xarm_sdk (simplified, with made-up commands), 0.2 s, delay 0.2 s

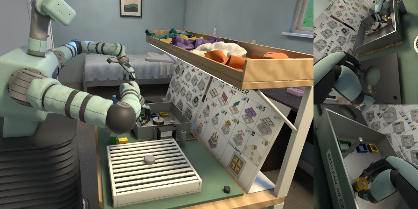R 512 -42 48, 0 0 -100, 84 54 0, 16, tips 5 26 103, 19 54 105, 3 55 105. L 499 286 145, 1 0 -100, -64 77 0, 19, tips 14 -17 90, 14 -61 92, 5 -36 62. Base. Camera 296 -978 521, 27 89 -37, 96 -27 4
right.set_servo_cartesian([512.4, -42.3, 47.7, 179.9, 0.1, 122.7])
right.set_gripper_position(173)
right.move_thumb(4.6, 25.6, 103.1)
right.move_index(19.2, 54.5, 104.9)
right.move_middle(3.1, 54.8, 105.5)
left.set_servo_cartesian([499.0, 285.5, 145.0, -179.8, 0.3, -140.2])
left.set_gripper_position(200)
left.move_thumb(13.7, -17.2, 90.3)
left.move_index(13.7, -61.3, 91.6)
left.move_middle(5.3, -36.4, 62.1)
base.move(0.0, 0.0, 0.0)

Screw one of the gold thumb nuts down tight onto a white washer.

right.set_servo_cartesian([511.7, -42.8, 48.1, 179.8, -0.1, 118.0])
right.set_gripper_position(3)
right.move_thumb(20.6, 49.6, 94.1)
right.move_index(17.1, 38.8, 98.8)
right.move_middle(3.9, 43.8, 101.2)
left.set_servo_cartesian([498.6, 285.0, 145.5, -179.8, 0.4, -140.2])
left.set_gripper_position(204)
left.move_thumb(13.8, -17.2, 90.3)
left.move_index(13.3, -61.3, 91.6)
left.move_middle(5.3, -36.5, 61.8)
base.move(0.0, 0.1, 0.0)
